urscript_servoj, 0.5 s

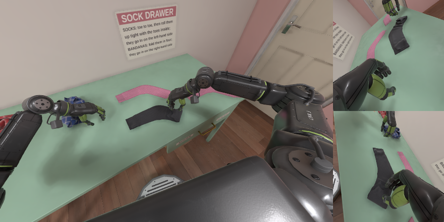R joints 67 62 -72 115 82 -58 -4, 435 -188 264, -4 -4 -100, 57 82 -5, 22, tips 15 30 124, 21 65 125, 4 67 125, -12 67 122, -28 69 110. L joints 44 46 -37 91 83 -75 -41, 507 224 232, 1 0 -100, -39 92 -1, 38, tips 15 -20 124, 21 -73 125, 4 -73 126, -12 -73 122, -28 -76 109. Torso joints 400. Base. Head -18 52. Camera 94 -23 724, 58 -19 -79, -31 -95 0
servoj([1.1665, 1.0830, -1.2635, 2.0129, 1.4239, -1.0102, -0.0698]) # right
rq_move(198) # right
set_thumb([0.015, 0.030, 0.124]) # right
set_index([0.021, 0.065, 0.125]) # right
set_middle([0.004, 0.067, 0.125]) # right
set_ring([-0.012, 0.067, 0.122]) # right
set_little([-0.028, 0.069, 0.110]) # right
servoj([0.7708, 0.8005, -0.6542, 1.5796, 1.4467, -1.3106, -0.7169]) # left
rq_move(154) # left
set_thumb([0.015, -0.020, 0.124]) # left
set_index([0.021, -0.073, 0.125]) # left
set_middle([0.004, -0.073, 0.126]) # left
set_ring([-0.012, -0.073, 0.122]) # left
set_little([-0.028, -0.076, 0.109]) # left
set_torso([0.400])
set_base([0.000, 0.000, 0.0000])
set_head([-0.3130, 0.9081])

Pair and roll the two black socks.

servoj([0.9282, 1.2400, -1.2715, 2.0208, 1.4912, -0.5928, -0.3243]) # right
rq_move(192) # right
set_thumb([0.015, 0.027, 0.125]) # right
set_index([0.021, 0.066, 0.125]) # right
set_middle([0.004, 0.066, 0.125]) # right
set_ring([-0.012, 0.068, 0.122]) # right
set_little([-0.028, 0.070, 0.110]) # right
servoj([0.7725, 0.7985, -0.6554, 1.5757, 1.4460, -1.3113, -0.7185]) # left
rq_move(153) # left
set_thumb([0.015, -0.021, 0.124]) # left
set_middle([0.004, -0.074, 0.125]) # left
set_base([0.000, 0.000, 0.0004])
